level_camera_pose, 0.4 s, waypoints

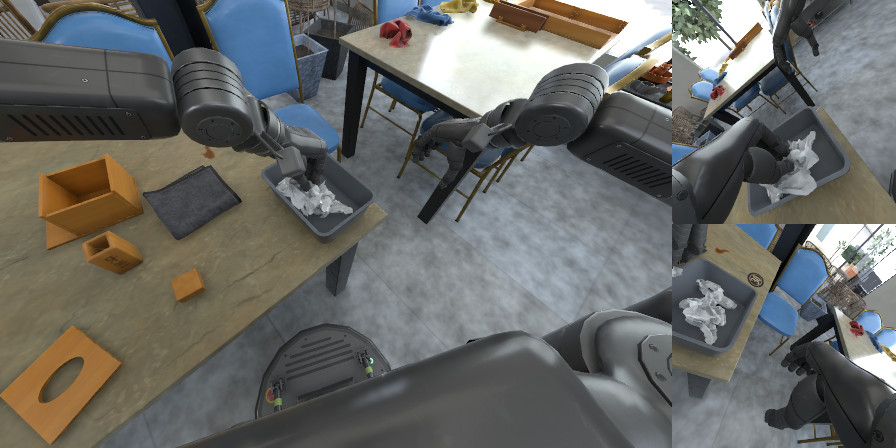R 220 349 352, 0 100 0, -47 0 88, 68, tips 15 5 125, 21 88 125, 4 88 125, -13 89 122, -27 90 109. L -40 339 293, 0 100 -1, -71 -1 -70, 0, tips 16 -40 125, 22 -53 126, 3 -48 126, -13 -47 122, -28 -49 109. Base. Camera 498, 3 86 51, 100 -4 0
R555587338500600500453500588068t500500500i500500500m500500500r500500500l500500500 L490585323500600499429499430000t500500500i500500500m500500500r500500500l500500500 B500500500

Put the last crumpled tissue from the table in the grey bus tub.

Ri501500500 L500600331500600500424500435000t505462479i497523489m502511493r500499500l500499500
